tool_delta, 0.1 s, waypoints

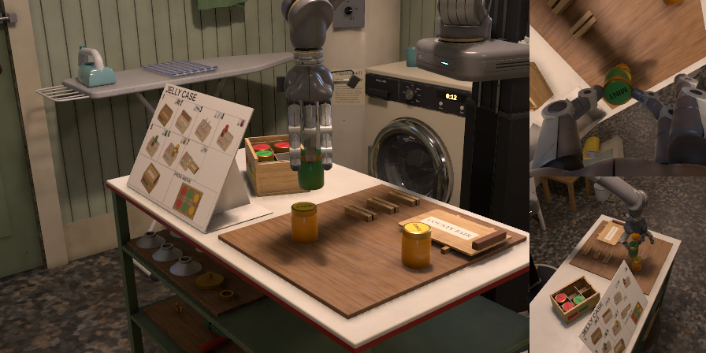R 78 403 1321, 0 100 -3, -5 -3 -100, 45, tips 0 -36 175, 30 101 174, 0 33 177, -30 95 176. Base. Camera 610, -1 33 94, 100 4 0

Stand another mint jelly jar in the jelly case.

R488461496501500500486t500521494i500495502m500468489r500500500 B500500500
